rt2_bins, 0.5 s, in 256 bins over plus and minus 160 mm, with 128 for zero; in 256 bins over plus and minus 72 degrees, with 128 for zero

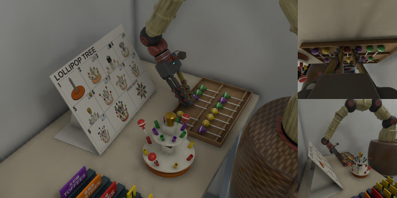R 507 -166 35, -61 -9 -79, 16 -99 0, 28. Base. Camera -51 712 788, 53 -61 -59, -76 -65 0

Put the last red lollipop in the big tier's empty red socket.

0 128 128 128 128 128 128 213 128 128 128
